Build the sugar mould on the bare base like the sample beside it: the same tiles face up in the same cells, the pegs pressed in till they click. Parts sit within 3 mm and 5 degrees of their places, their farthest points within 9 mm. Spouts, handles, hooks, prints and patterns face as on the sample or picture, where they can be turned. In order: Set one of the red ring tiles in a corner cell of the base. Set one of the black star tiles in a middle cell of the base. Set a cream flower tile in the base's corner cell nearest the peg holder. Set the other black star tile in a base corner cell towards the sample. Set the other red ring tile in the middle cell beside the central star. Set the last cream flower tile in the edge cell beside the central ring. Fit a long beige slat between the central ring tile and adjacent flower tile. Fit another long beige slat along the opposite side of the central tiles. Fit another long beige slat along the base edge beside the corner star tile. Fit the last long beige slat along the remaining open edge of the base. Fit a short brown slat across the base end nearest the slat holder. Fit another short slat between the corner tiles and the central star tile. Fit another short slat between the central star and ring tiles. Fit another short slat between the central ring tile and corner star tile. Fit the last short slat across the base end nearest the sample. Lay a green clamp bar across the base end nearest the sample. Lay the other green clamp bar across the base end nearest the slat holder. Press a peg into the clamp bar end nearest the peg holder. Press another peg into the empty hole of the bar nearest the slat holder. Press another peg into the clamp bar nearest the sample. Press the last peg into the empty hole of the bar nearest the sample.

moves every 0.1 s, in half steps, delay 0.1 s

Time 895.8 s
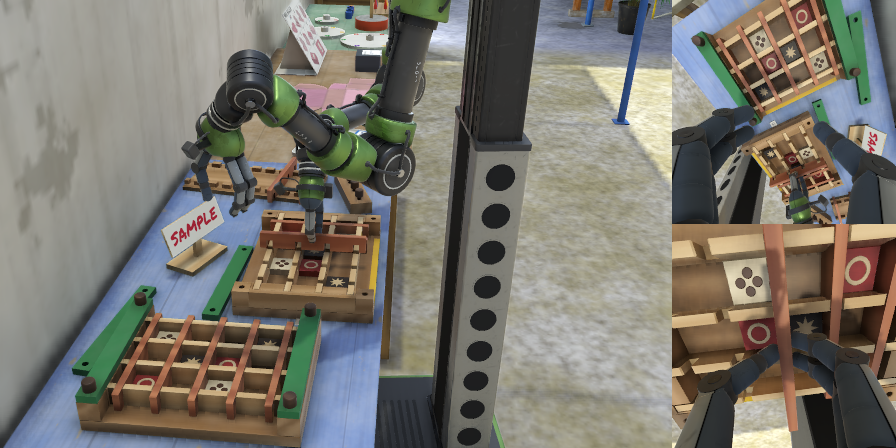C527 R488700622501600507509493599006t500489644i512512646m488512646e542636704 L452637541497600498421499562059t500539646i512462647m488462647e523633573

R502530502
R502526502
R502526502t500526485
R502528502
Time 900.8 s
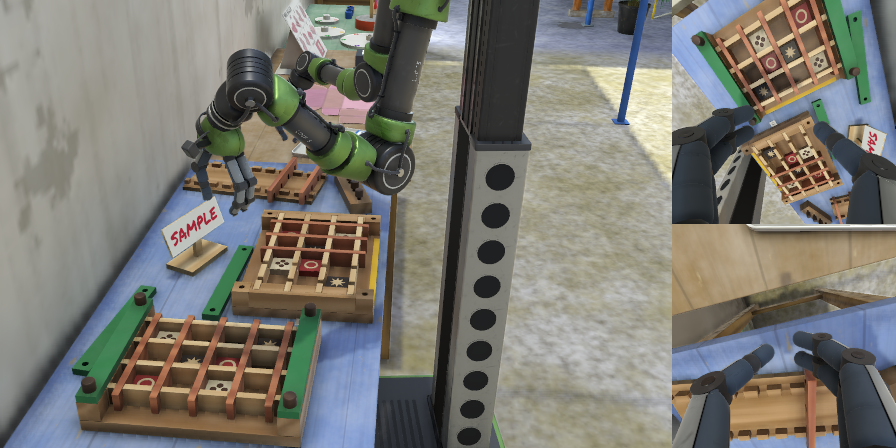C527 R466703787500600500597500476019t500481646i512517647m488517647e528635710 L452637541497600498421499562059t500539646i512462647m488462647e523633573

R502500498500500500500
hold
hold
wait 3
B500504500
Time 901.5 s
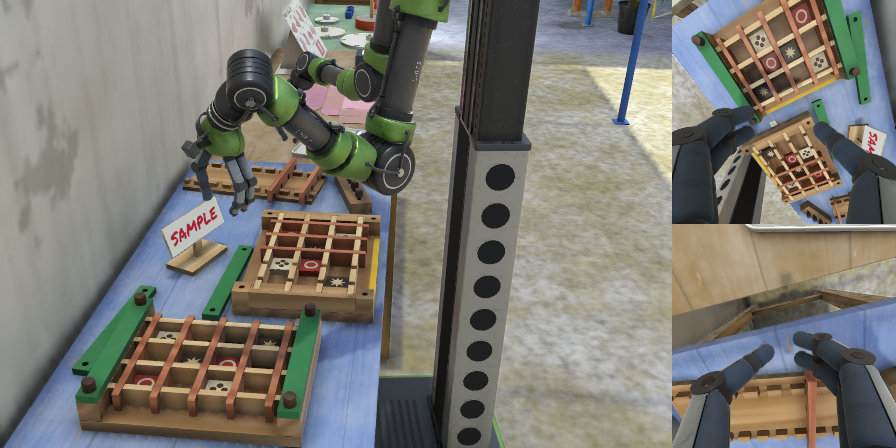C527 R466703787500600500597500476019t500481646i512517647m488517647e529635710 L452637541497600498421499562059t500539646i512462647m488462647e523633573

B501513500
B503526500
B504539499
R501492486 B505550499
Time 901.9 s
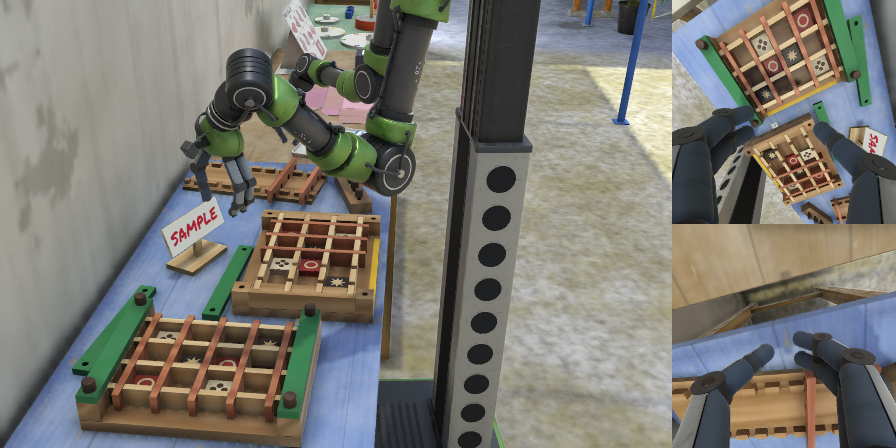C527 R466704783500600500597500476019t500481646i512517647m488517647e528635704 L452636538497600497421499562059t500539646i512462647m488462647e522633567

B506556500
B506558500
B505556500
B505551499
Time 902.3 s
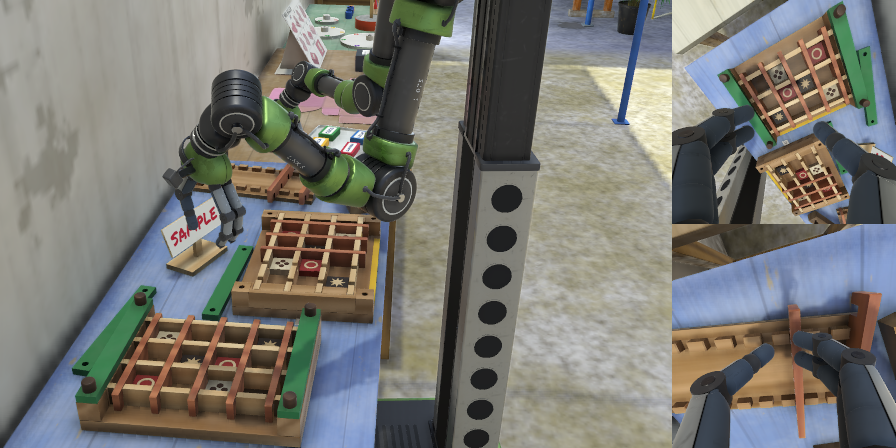C527 R464703756500600501597500476019t500481646i512517647m488517647e527635680 L450637511497600499421499562059t500539646i512462647m488462647e520633544

B505542499
B503530500
B502517500
hold
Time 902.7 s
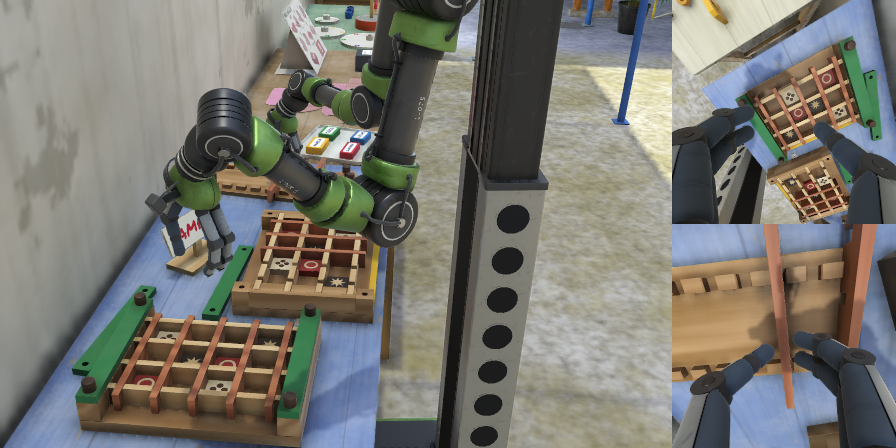C527 R463703737500600501597500476019t500481646i512517647m488517647e526635661 L449637492497600499421499562059t500539646i512462647m488462647e519633525

hold
hold
hold
hold
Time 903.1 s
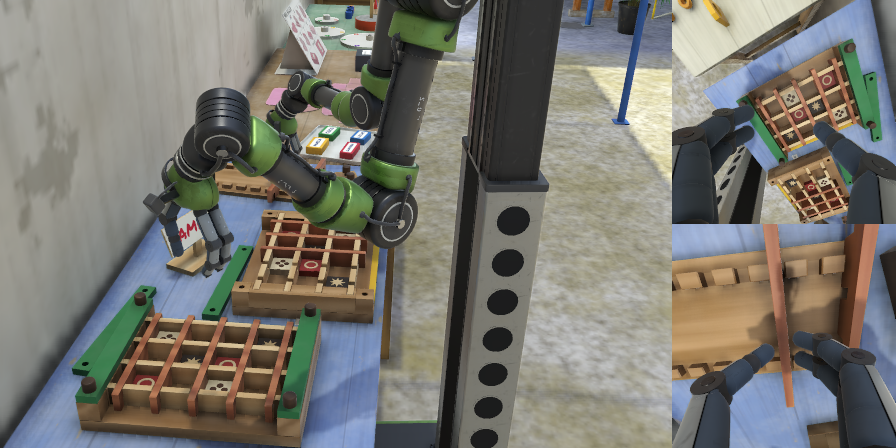C527 R463703738500600500597500476019t500481646i512517647m488517647e525635660 L449637493497600498422499562059t500539646i512462647m488462647e519633524

hold
R501488494 B500500500
R500486498
R500504502
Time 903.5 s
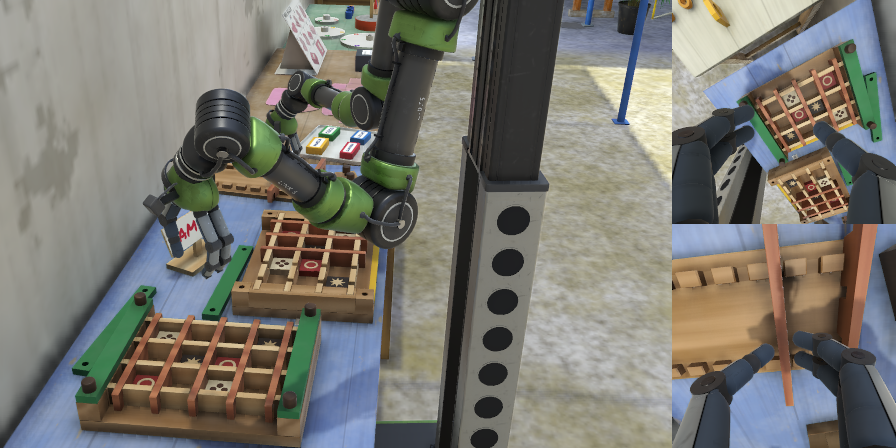C527 R463703737500600500597500476019t500481646i512517647m488517647e526635660 L449637492497600498421499562059t500539646i512462647m488462647e519633524

R498522502
R498524500
hold
hold
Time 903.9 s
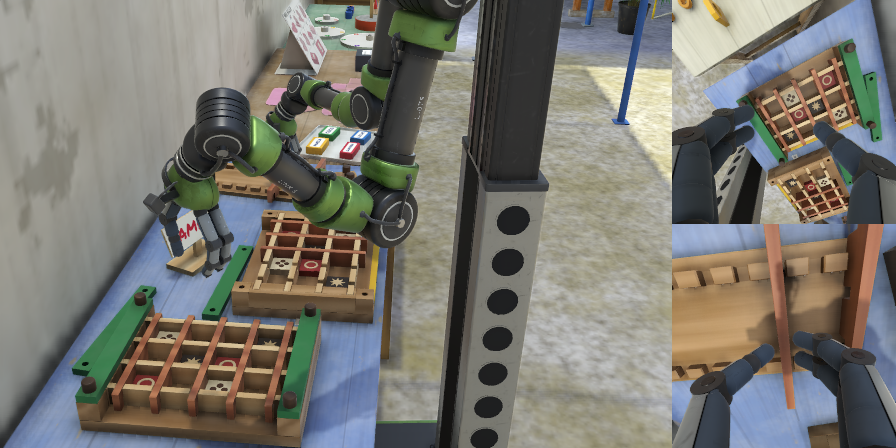C527 R463705737500600500597500476019t500481646i512517647m488517647e525635660 L449637492497600498421499562059t500539646i512462647m488462647e519633524

hold
hold
hold
hold
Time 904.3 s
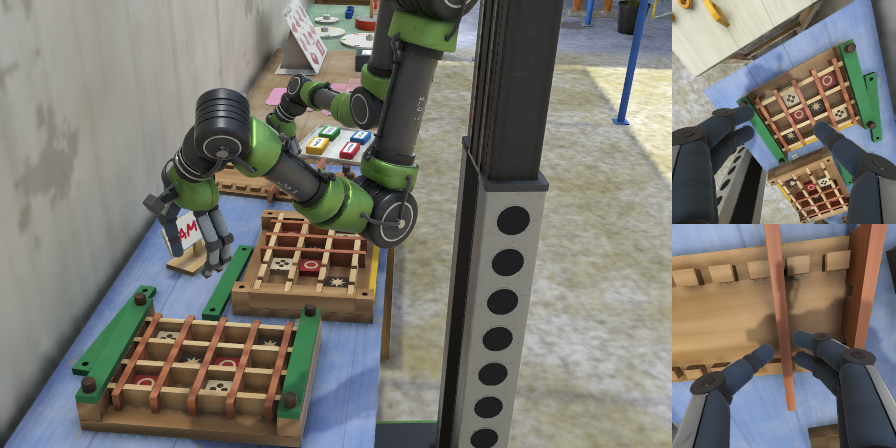C527 R463705737500600500597500476019t500481646i512517647m488517647e525635660 L448637492497600498421499562059t500539646i512462647m488462647e519633524

hold
R500498502
hold
hold
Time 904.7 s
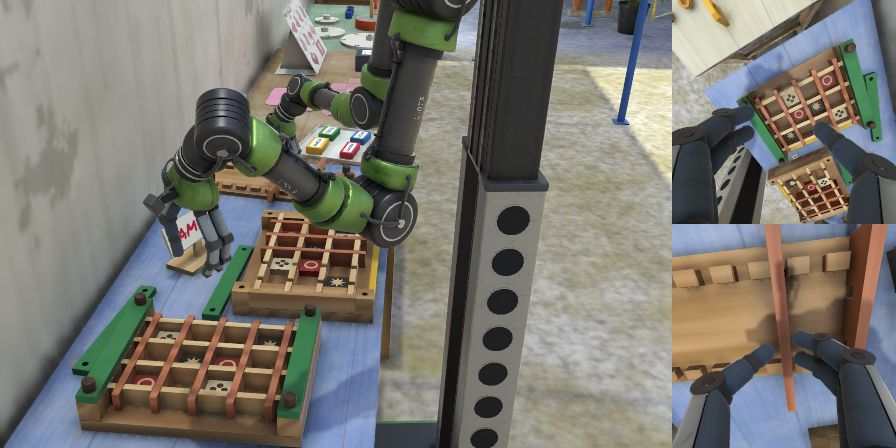C527 R463705737500600500597500476019t500481646i512517647m488517647e525635661 L448637492497600498421499562059t500539646i512462647m488462647e519633524

hold
R504510501
R504520501
R504528501
R502528500
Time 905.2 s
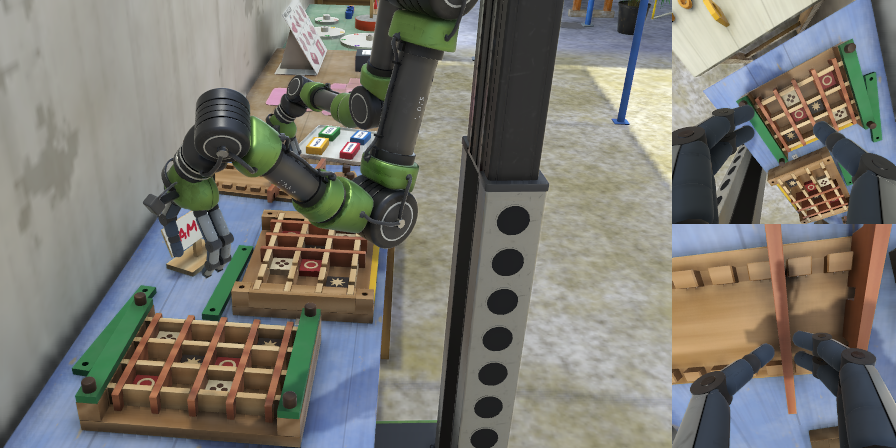C527 R463707737500600500597500476019t500481646i512517647m488517647e525635661 L449637492497600498421499562059t500539646i512462647m488462647e519633524

R502520500
hold
hold
hold
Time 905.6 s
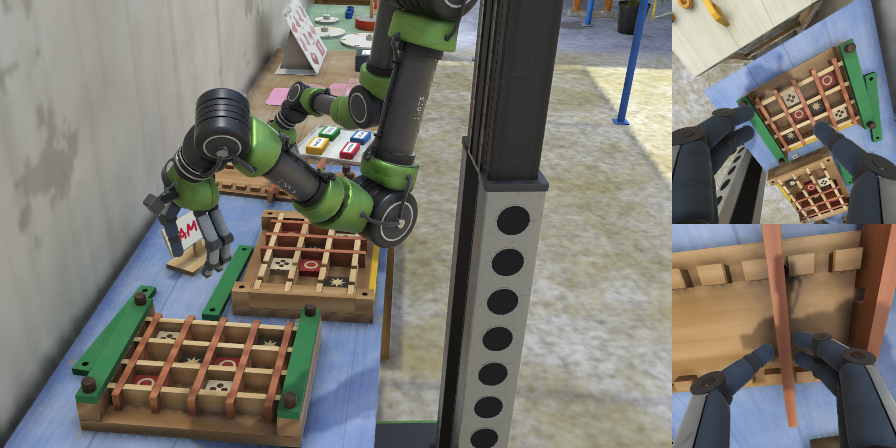C527 R463711737500600500597500476019t500481646i512517647m488517647e524634662 L448637492497600498421499562059t500539646i512462647m488462647e519633524

R502500500t500504500i500496500m500495500
R502502500t500505500i500495500
Rt500505500i500495500m500495500
Rt500505500i500495500m500494500
Rt500501499i500499499m500498499
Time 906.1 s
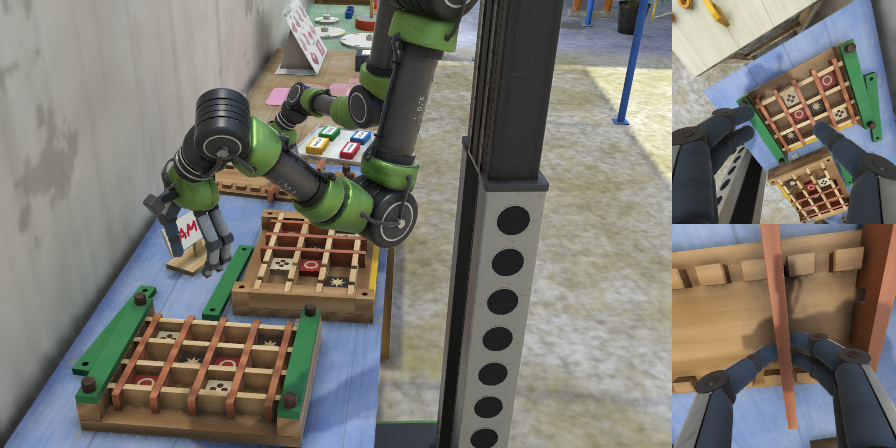C527 R463711737500600500597500476011t500485646i512514647m488514647e524634662 L449637492497600498421499562059t500539646i512462647m488462647e519633524

Rt500512494i500490495m500490495
R500500500t500524487i500481491m500481491
R500496500t500531481i500475488m500475487
R500480500t500529482i500476488
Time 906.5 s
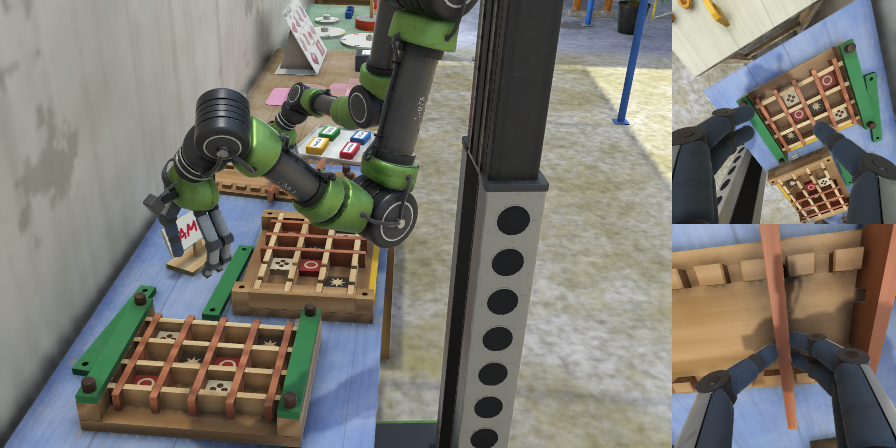C527 R463711737500600500597500476007t500488644i512512646m488512646e524634662 L449637492497600498421499562059t500539646i512462647m488462647e519633524

R502462500
R502446500t500528483m500475487
R501438496498498500500
R502432478498490500500
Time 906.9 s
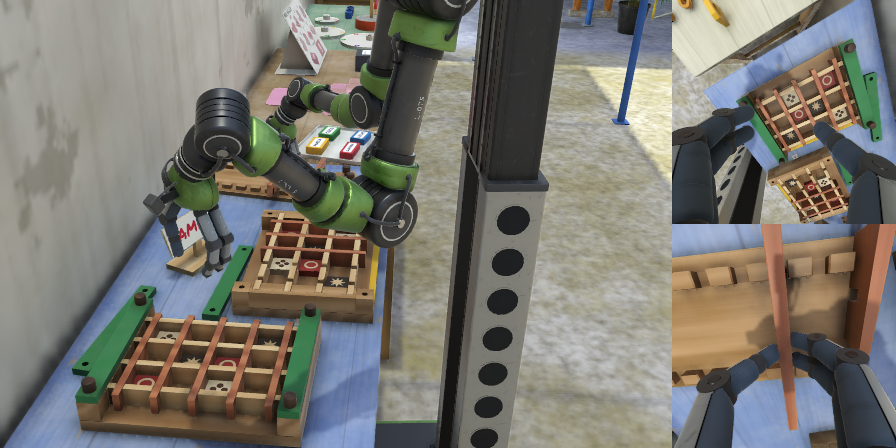C527 R463706738500600501597500476006t500489644i512512646m488512646e525635661 L449637492497600498421499562059t500539646i512462647m488462647e519633524

R503430454498478500500
R502434417500462500500
R502442388500450498500
R500448367498440498500
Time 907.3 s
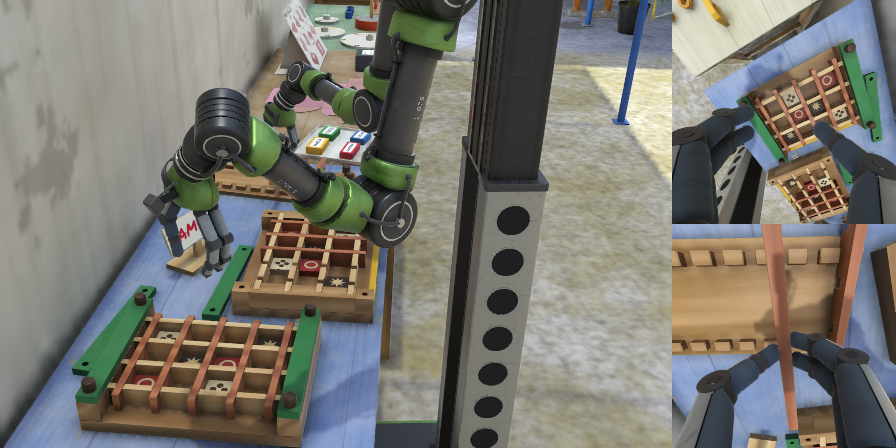C527 R463694731500600500599500487006t500489644i512512646m488512646e528635656 L448637492497600498421499562059t500539646i512462647m488462647e519633524

R496452356498438498500
R492454354498438498500
R490458353498438498500t500527484i500475487
R488460353498440498500
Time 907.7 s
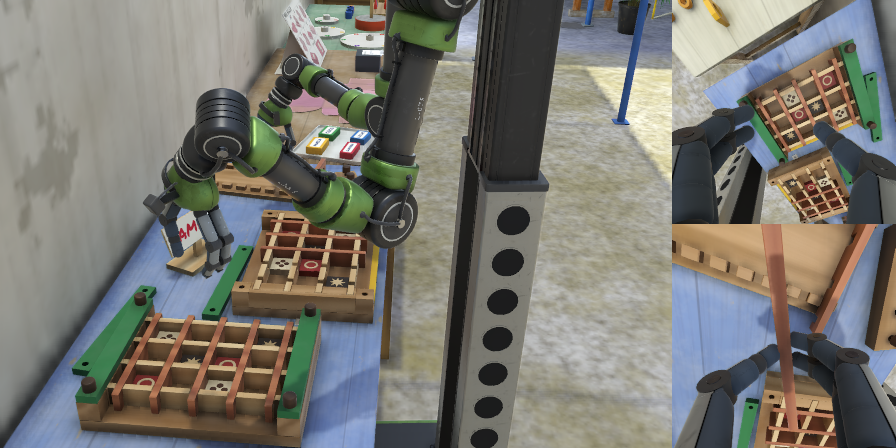C527 R462685706502600501597498524006t500489644i512512646m488512646e535636646 L449637492497600498421499562059t500539646i512462647m488462647e519633524

R484462352498444498500
R482462352500448498500
R482464352500450498500
R489466351498452500500
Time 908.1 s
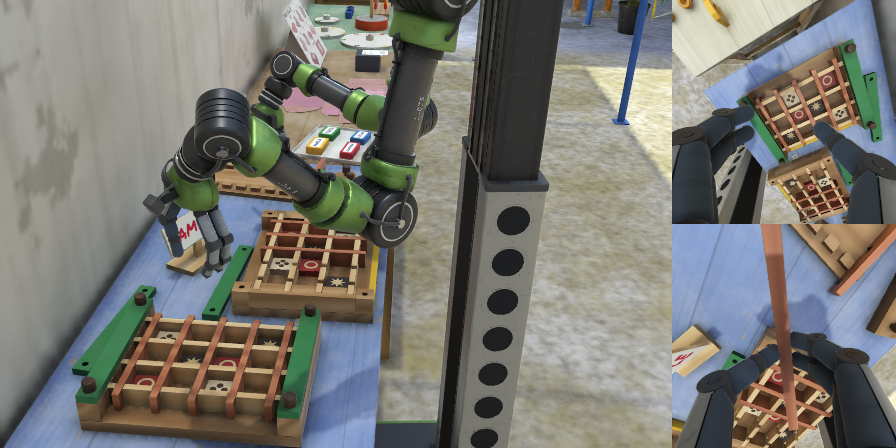C527 R459678680503600503583496555006t500489644i512512646m488512646e543635641 L448637492497600498421499562059t500539646i512462647m488462647e519633524

R499470351498456500500
R513472352498458500500
R527476352498458500500
R541484353498458500500
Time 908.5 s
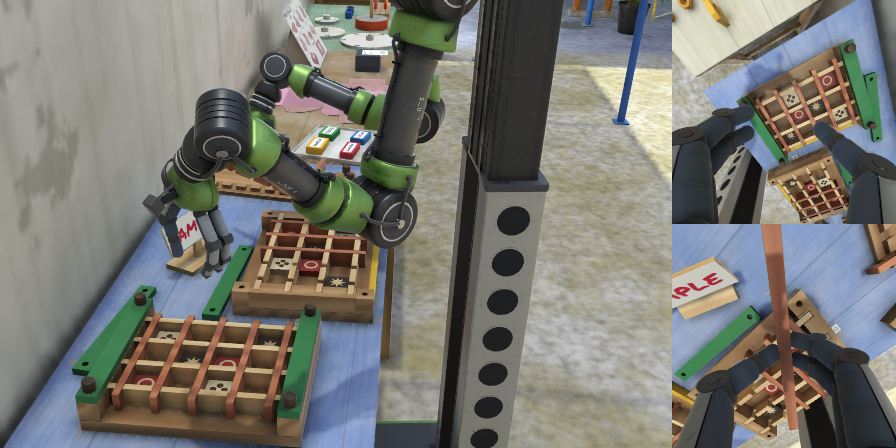C527 R458673654503600504565495576006t500489644i512512646m488512646e549634643 L448637492497600498421499562059t500539646i512462647m488462647e519633524

R553496358498460498500
R563522366500460498500
R573546378500460500500
R581566390498460500500
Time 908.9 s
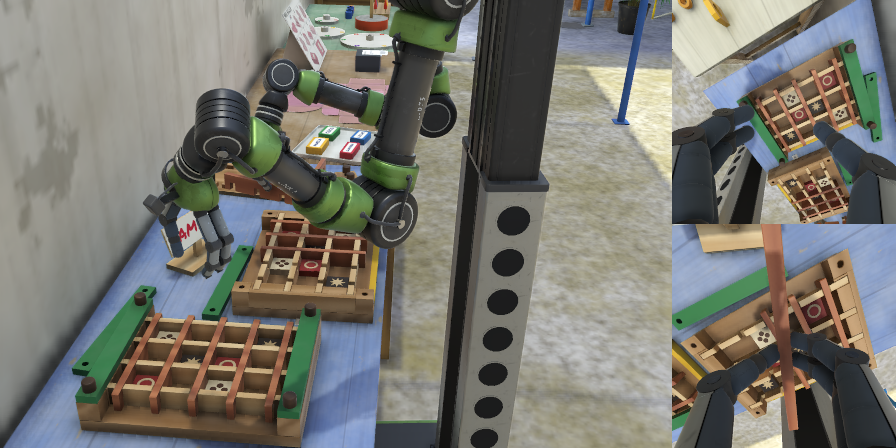C527 R466672629503600506543494590006t500489644i512512646m488512646e556633650 L449637492497600498421499562059t500539646i512462647m488462647e519633524

R586576403498460500500
R585584423498462500500t500526485m500474486
R577586442498468500500
R554576462498478500500
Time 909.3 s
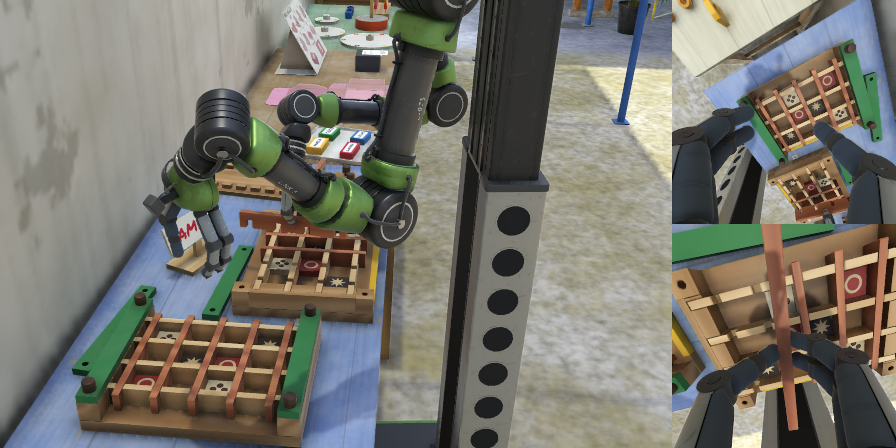C527 R480684611501600507520493598006t500489644i512512646m488512646e561631660 L449637492497600498421499562059t500539646i512462647m488462647e519633524

R535562478498486500500
R516538491
hold
hold
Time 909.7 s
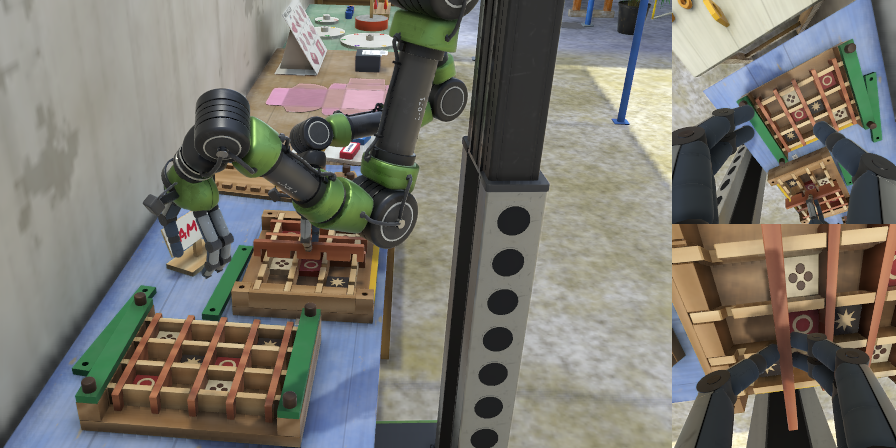C527 R487696606501600507510493599006t500489644i512512646m488512646e561630665 L448637492497600498421499562059t500539646i512462647m488462647e519633524

R502500500500500500500
hold
R502502500
R502512502
R504524503502500502500
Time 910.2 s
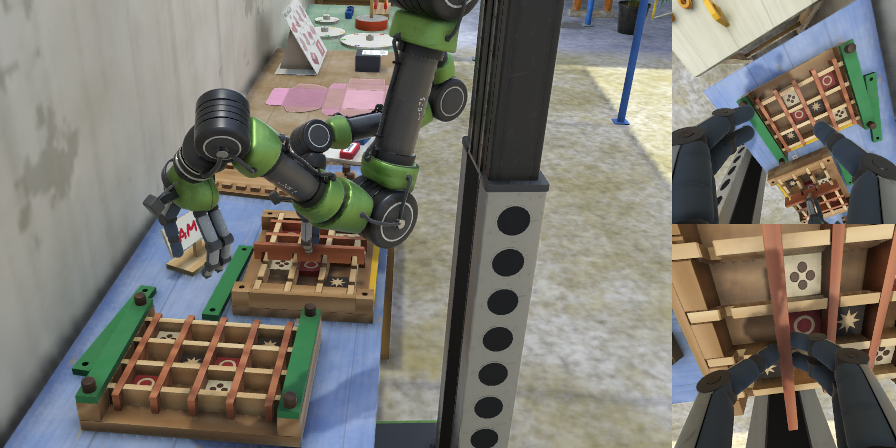C527 R487697605501600507509493599006t500489644i512512646m488512646e561630665 L448637492497600498421499562059t500539646i512462647m488462647e519633524

R502534502
R504536503
R502532500
R502526500
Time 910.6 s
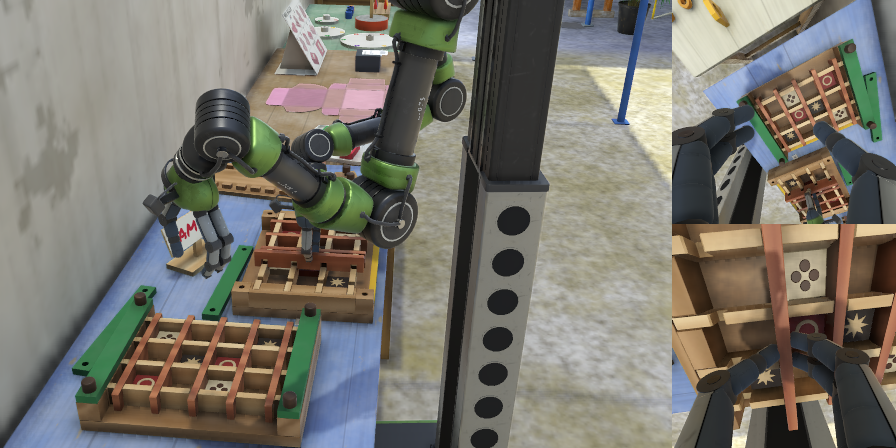C527 R487703606500600507510493599006t500489644i512512646m488512646e560630665 L448637492497600498421499562059t500539646i512462647m488462647e519633524

R502526500
R502528502
R502522502
hold
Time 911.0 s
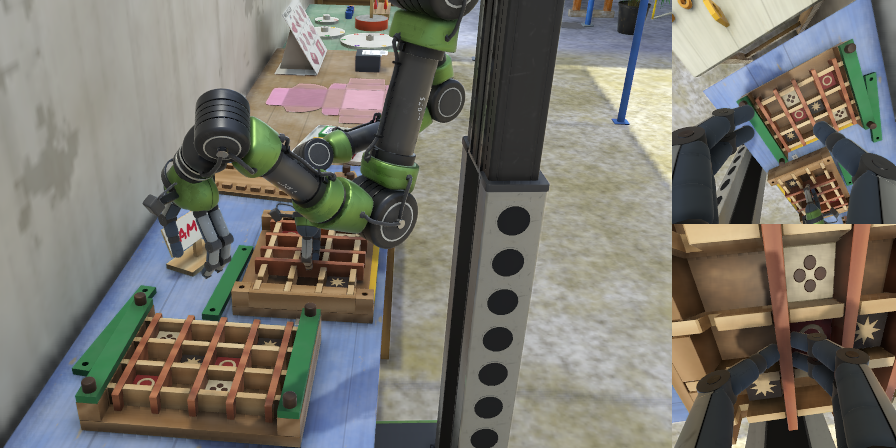C527 R487708606500600507510493599006t500489644i512512646m488512646e560631664 L448637492497600498421499562059t500539646i512462647m488462647e519633524

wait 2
R504500501t500520490i500480491m500479490
R504502501t500507497i500493497m500493497
Rt500499500i500501500m500501500
Rt500498500i500502500m500502500
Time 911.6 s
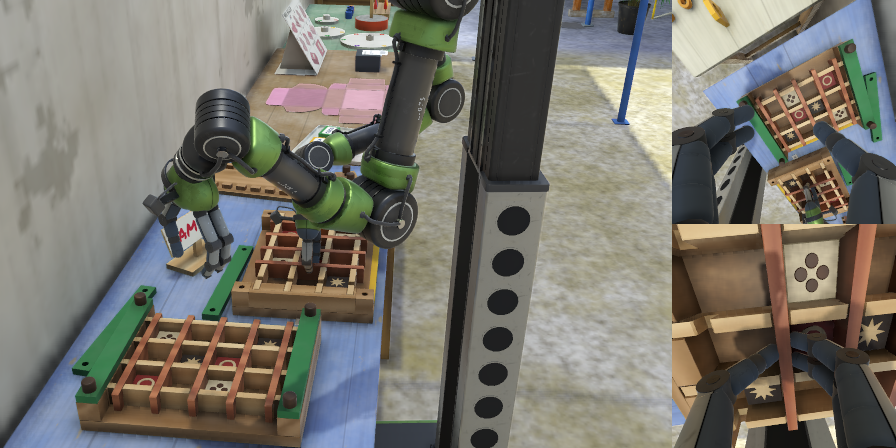C527 R487709606500600507510493599008t500488644i512513646m488513646e559631664 L448637492497600498421499562059t500539646i512462647m488462647e519633524

Rt500497500i500503500m500503500
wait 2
Rt500499500i500502500m500502500
R502490500t500498501
R502472500t500497501
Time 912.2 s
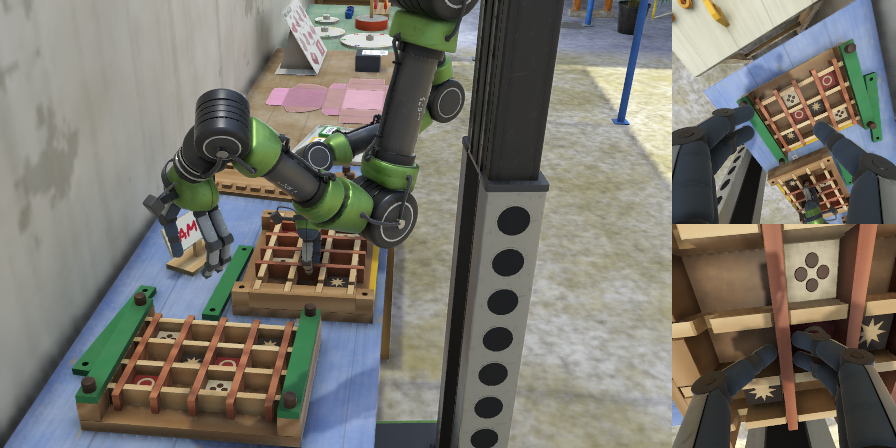C527 R487709606500600507510493599015t500484644i512516646m488516647e559631664 L448637492497600498421499562059t500539646i512462647m488462647e519633524

R493452507500506500500m500501500
R472436519500514500500
R445440540498528500500
R417458569498540500500
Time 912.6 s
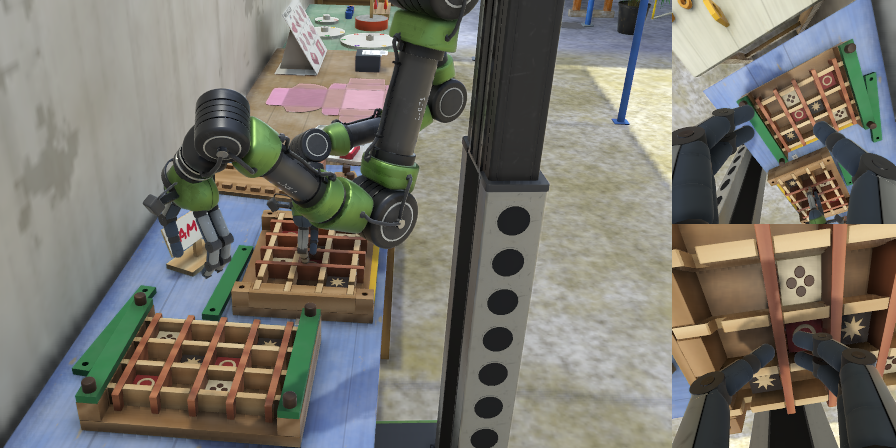C527 R484700607500600507515493599019t500482645i512517646m488518647e560630664 L449637492497600498421499562059t500539646i512462647m488462647e519633524

R404480595498548500500
R403494617500548502500
R415500632500546502500
R429500643500542502500
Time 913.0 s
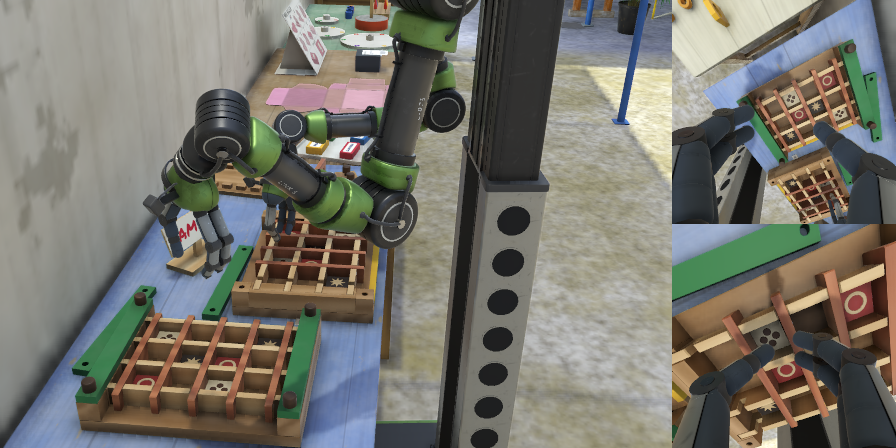C527 R468697624502600505541495591019t500482645i512517646m488518647e559632653 L448637492497600498421499562059t500539646i512462647m488462647e519633524

R446500648500540500500
R461500653502540502500
R475500656502538502500
R489500659502538502500
